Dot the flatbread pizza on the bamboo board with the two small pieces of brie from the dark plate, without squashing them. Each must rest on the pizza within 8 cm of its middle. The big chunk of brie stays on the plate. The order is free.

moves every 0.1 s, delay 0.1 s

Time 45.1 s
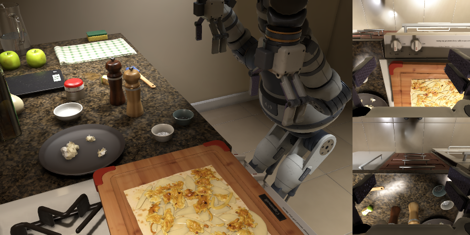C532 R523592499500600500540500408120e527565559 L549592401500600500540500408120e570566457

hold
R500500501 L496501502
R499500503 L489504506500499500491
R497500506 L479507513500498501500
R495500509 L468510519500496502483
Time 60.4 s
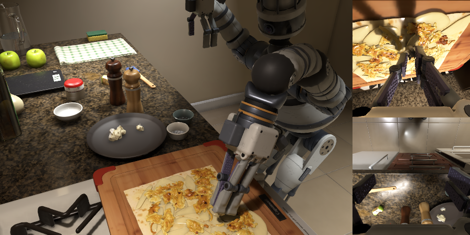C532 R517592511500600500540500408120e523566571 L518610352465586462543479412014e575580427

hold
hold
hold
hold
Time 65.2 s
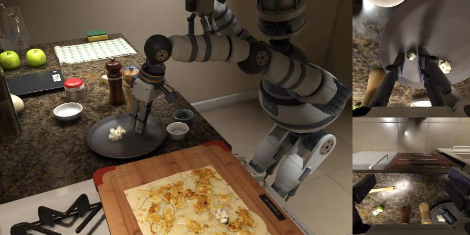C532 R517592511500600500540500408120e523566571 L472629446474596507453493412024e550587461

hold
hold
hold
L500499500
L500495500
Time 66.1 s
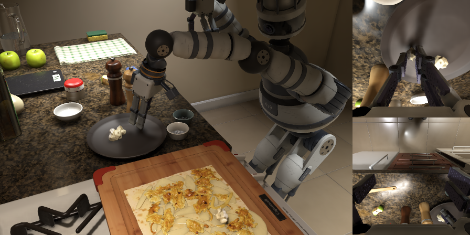C532 R517592511500600500540500408120e523566571 L472625446471596507453492412015e551587461

L500490500
hold
L500499500
hold
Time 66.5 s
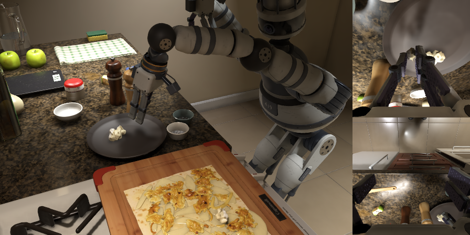C532 R517592511500600500540500408120e523566571 L472621446470595507454491412015e552585461

hold
L502493495499499501500
L504485490499498503500
L507473481499496505500
L509466475498495507500
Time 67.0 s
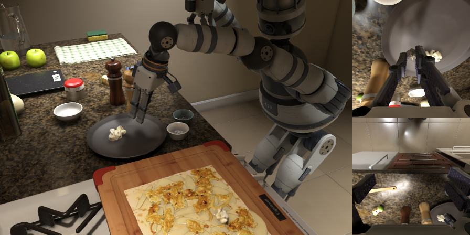C532 R517592511500600500540500408120e523566571 L473619444468595505455490411015e553583461

L512463465498495508500
L515466459498494508500
L515476455498489507500
L514487456498484506500e515484500
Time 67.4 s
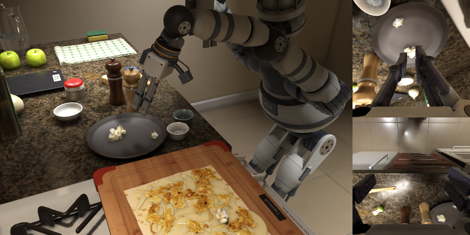C532 R517592511500600500540500408120e523566571 L477605431458591501463484409015e559576457

L515495452498482506500e513486501
L518497446498481506500
L519499442498481506500
L519499441497481506500
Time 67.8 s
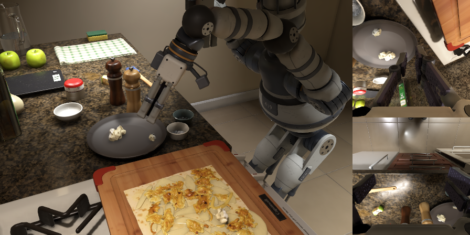C532 R517592511500600500540500408120e523566571 L484602412452587489485480403015e565570455

L519500442497482506500
L519500442498482506500
L519500442498482506500
L519500441498481506500
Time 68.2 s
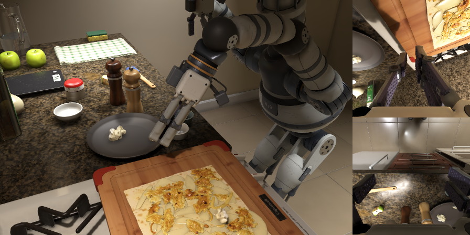C532 R517592511500600500540500408120e523566571 L491601389449582475511477403015e569570449

L519500442498481506500
L518500443498482506500
L516503451498484505500
L512508461499486503500
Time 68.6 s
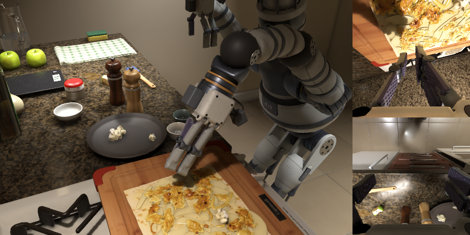C532 R517592511500600500540500408120e523566571 L499601367451578461536478410015e570574438

L507515475500491500500
L503520485502496498500
L501520493502499498500
L500517497502500498513
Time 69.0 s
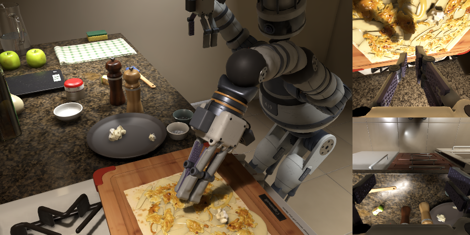C532 R517592511500600500540500408120e523566571 L503606355456578455548478415015e569582431

L500510500
hold
hold
hold
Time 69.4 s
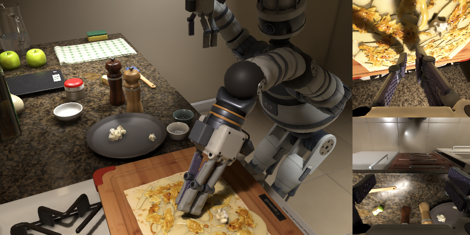C532 R517592511500600500540500408120e523566571 L503611354457579457548479415021e569583430

hold
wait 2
L500492500499500501500
L499483502498500502500
L498476508496502502500
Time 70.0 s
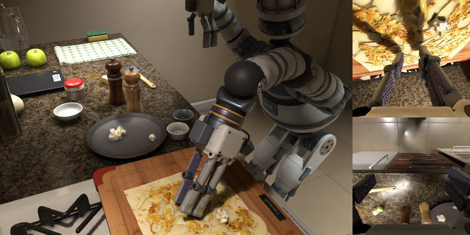C532 R517592511500600500540500408120e523566571 L503610354457579456548479415028e569583430

L496476516496505501500
L494483524497510498500
L492492530498514494503
L490499535498517492500
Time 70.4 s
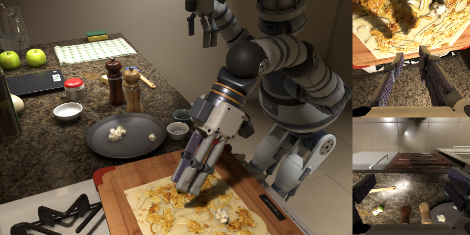C532 R517592511500600500540500408120e523566571 L502601360453576456543475413028e570577435

L489501540498518491500e496489522
L489501542498518491500
L489501542499518491504
L489501541499518491500
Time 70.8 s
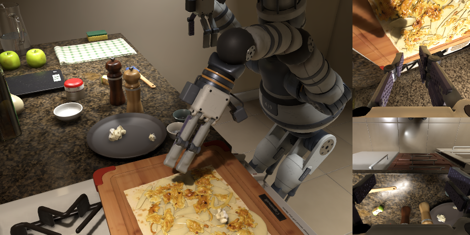C532 R517592511500600500540500408120e523566570 L497601375453580464518469407031e569572443

L490501540499518491500
L489501541499518491500
L489500541499518491500
L489501541499518491500
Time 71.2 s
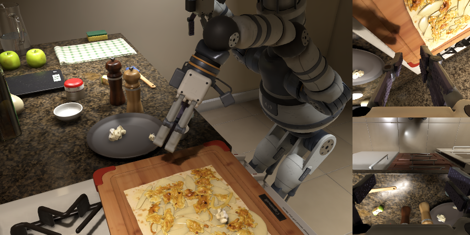C532 R517592511500600500540500408120e523566571 L493601391455585474491466406032e568570449

L490502539498518491503
L491503536498518492500
L492505532499518492500
L492508531500517491500
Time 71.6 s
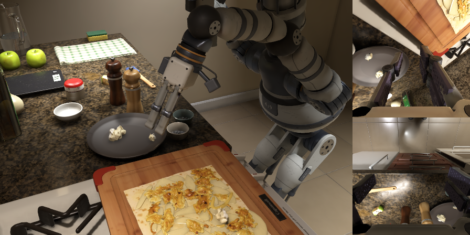C532 R517592511500600500540500408120e523566571 L489602406460590482464466413032e565571453

L491512532500516491500
L489520538500516490500
L489528542500515490500
L489534540500514490500
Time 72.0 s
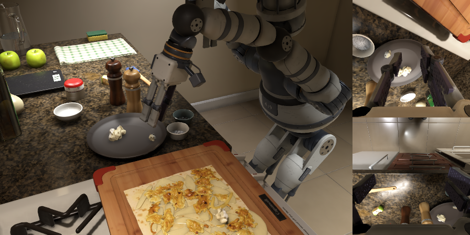C532 R517592511500600500540500408120e523566571 L485606419468594489442471424035e560576455

L491535533501512490500
L493529524501510492500
L496520516501507495500
L498510508501504497500
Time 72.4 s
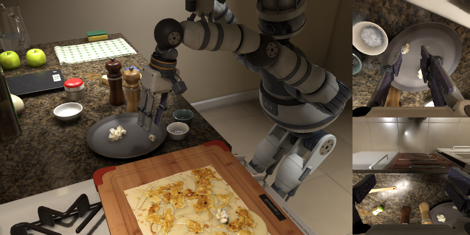C532 R517592511500600500540500408120e523566571 L481620433480598494426480435035e554582459

hold
L500501500500500500500
hold
hold
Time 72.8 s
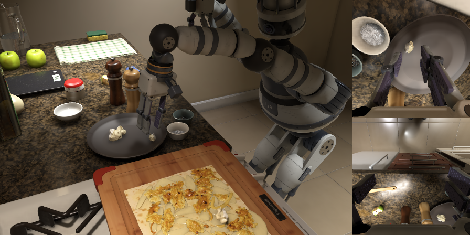C532 R517592511500600500540500408120e523566571 L481622435482598495424483438035e553584459

hold
L500507497501500498493
L501513496501500497500
L500515496
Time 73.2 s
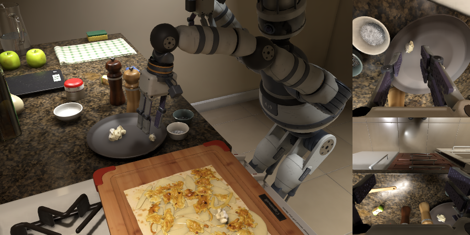C532 R517592511500600500540500408120e523566571 L481623435482598495424483438035e553584459

L498510497
L496505498499500501500
L494502497499500502500
L493500498499500503500
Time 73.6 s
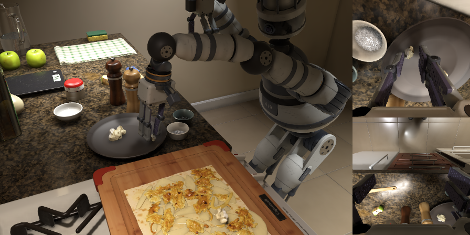C532 R517592511500600500540500408120e523566571 L480627434484599495423485438028e552586458

L493499498499500504500
L494500499499500504500
L494500499500500503500
L497499500504502503500
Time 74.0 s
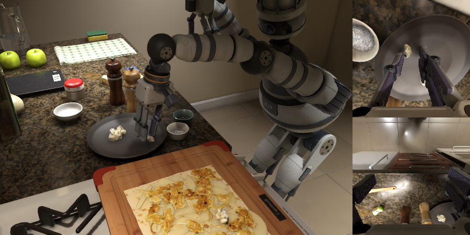C532 R517592511500600500540500408120e523566571 L478627433479598494424480438028e552586459

L500500500508503502500
L502499501511504502500
L502500502511504502500
hold
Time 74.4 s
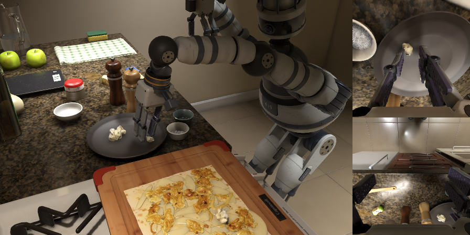C532 R517592511500600500540500408120e523566571 L477627433476597503423483439028e552587455

hold
hold
hold
hold
L501497499501495500500
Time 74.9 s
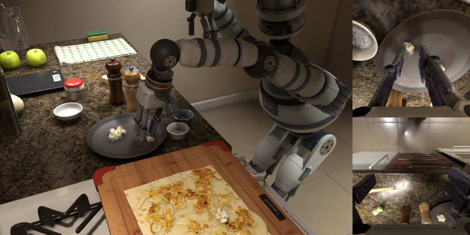C532 R517592511500600500540500408120e523566571 L478627433475596510421486440028e553587453

L501494499501490500500
L501494499500485499500
L501497500500482498500
L501499499501480498500
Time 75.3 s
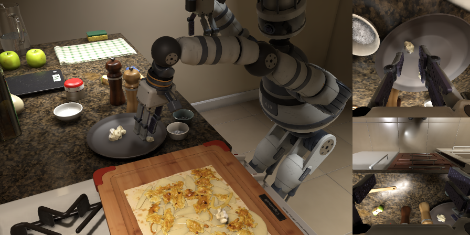C532 R517592511500600500540500408120e523566571 L478625433475596507429487431028e553585454

L501500499501480498500
L501500499501480498500
L500501499501480498500
L500502499501480498500
